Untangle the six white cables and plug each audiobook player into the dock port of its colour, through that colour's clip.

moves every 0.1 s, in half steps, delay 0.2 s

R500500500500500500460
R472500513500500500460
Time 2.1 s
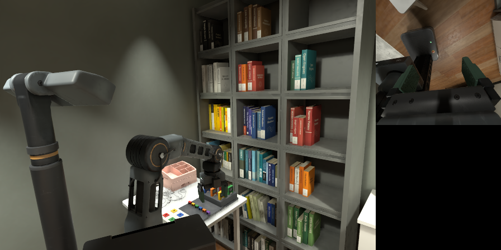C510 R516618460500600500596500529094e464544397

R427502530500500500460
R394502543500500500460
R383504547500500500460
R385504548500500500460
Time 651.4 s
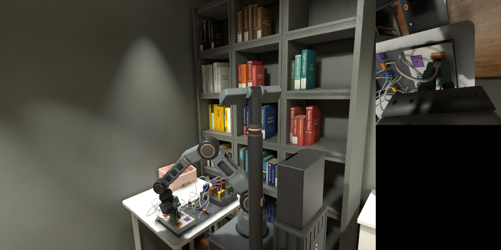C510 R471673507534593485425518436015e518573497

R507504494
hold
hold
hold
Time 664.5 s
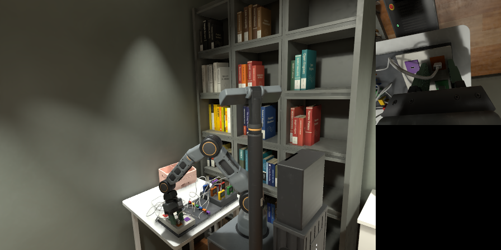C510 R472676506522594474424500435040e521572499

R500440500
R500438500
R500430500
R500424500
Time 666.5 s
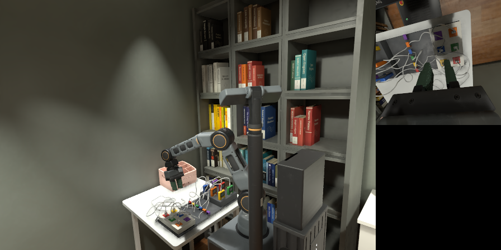C510 R474640532518596478421500438026e535564501

R512508627512510508500
R510516621512510508500
R509528610514508509500
R508552587514508509500
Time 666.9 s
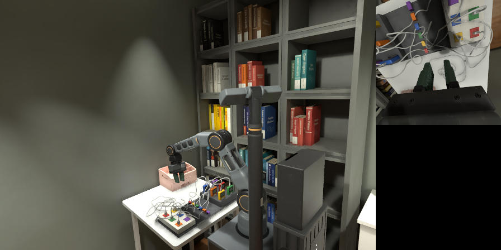C510 R476642558511598485417500444026e533568511

R505578566514508509500
R503602546514508509500
R501614531514508509500
R500612524511508505500
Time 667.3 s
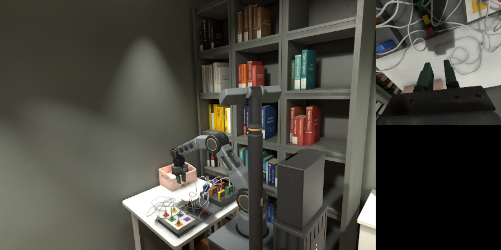C510 R478654575504600493414500448026e531574520

R500598520509506504500
R500574513
R502554510
R499532506
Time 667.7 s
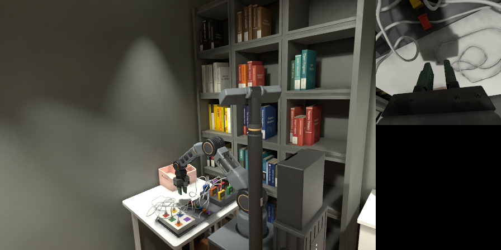C510 R478676580501600499412500453026e527580526

R499514502
hold
R500500500
hold
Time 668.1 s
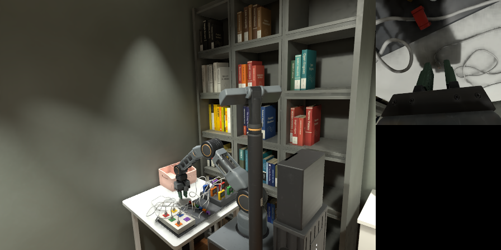C510 R478682581500600500412500453026e525584529

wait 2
R504518500500494500500
R509536500500488500500
R507540499500490500500
R503530499
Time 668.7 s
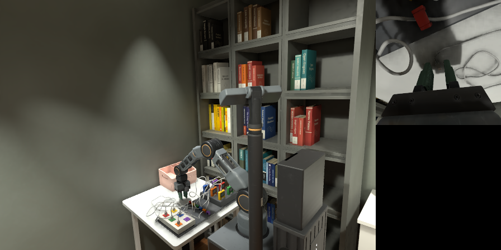C510 R478684581500600500413500450026e525584529

hold
R500504500
hold
hold
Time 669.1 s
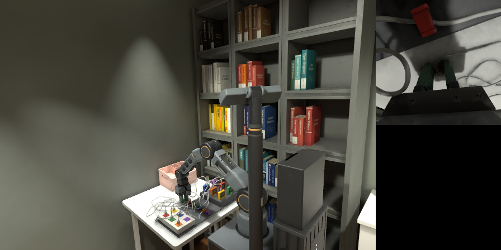C510 R479689581500600500415500448026e524587531

hold
R500500500500500500474
hold
hold
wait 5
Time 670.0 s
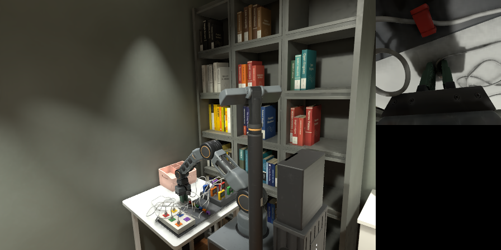C510 R479689581500600500415500448013e524587531

hold
hold
R495476511500508500500
R491454520500520500500
R491450520500552500500
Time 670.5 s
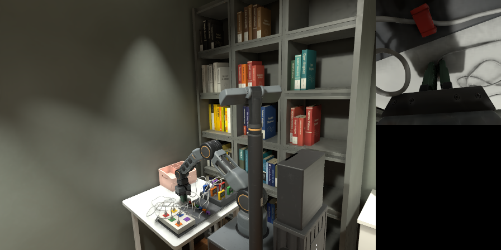C510 R479689581500600500415500448010e524586531

R493464515500582500500
R494470513500598500500
R494472513500602500500
R494472513500602500500
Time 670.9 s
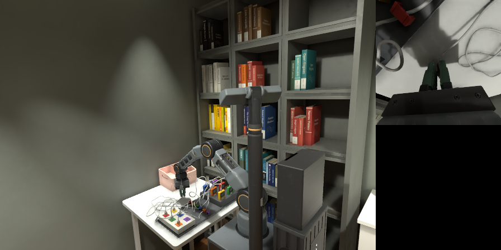C510 R477679585500600500401500489010e525585530

R493474515500602500500
R493478519500602500500
R494484523500604500500
R492488527500604500500
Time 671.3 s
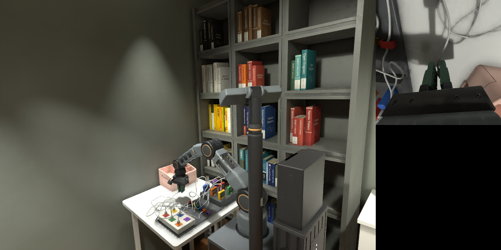C510 R476674587500600500419500558010e525585530

R491490529500604500500
R492492527500602500500
R495494524500602500500
R503504517500602500500
